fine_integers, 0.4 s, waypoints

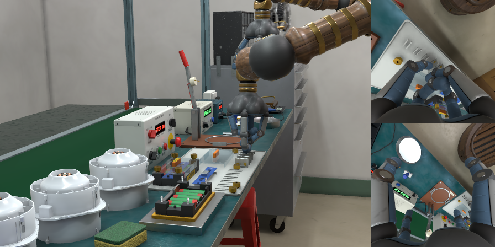R 621 -349 275, 0 0 -100, 0 100 0, 195, tips 0 -110 179, 109 0 179, 0 109 179, -109 0 179. L 598 67 42, 0 14 -99, -100 -4 0, 0, tips 0 -14 154, 15 0 179, 0 25 113, -15 0 179. Base. Camera 272 1627 426, 32 -93 -18, -95 -32 -3
62138,-34908,27493,-4,-31408,-15,19540,0,-10963,17891,10938,2,17899,2,10943,17897,-10941,2,17898,59811,6714,4237,-21849,21070,1569,0,0,-1378,15409,1529,38,17883,-1,2492,11263,-1501,2,17910,0,0,0

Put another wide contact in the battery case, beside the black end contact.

62144,-34912,27487,-4,-31408,-20,19540,0,-10956,17894,10935,2,17900,2,10935,17900,-10935,2,17900,59882,6324,3527,-21839,21067,1553,0,0,-1597,15296,1516,37,17883,-1,2574,11250,-1491,2,17911,1,-15,-1
